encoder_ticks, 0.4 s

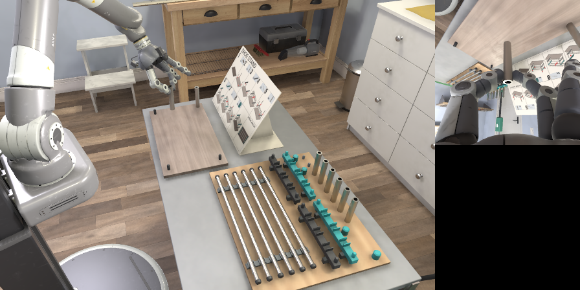R joints -51 35 -15 96 -44 69 6, 571 247 226, 24 -44 -86, 88 48 0, 13, tips 0 -18 175, 30 109 170, 0 18 178, -30 109 170. Torso joints 721. Base. Camera 49 -799 900, 45 62 -64, 81 -59 -1
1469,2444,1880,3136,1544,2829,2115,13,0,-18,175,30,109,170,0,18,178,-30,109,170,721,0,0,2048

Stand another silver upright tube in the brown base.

1427,2561,1907,2988,1552,2902,2133,0,0,-7,171,30,109,170,0,-1,170,-30,109,170,721,0,0,2048
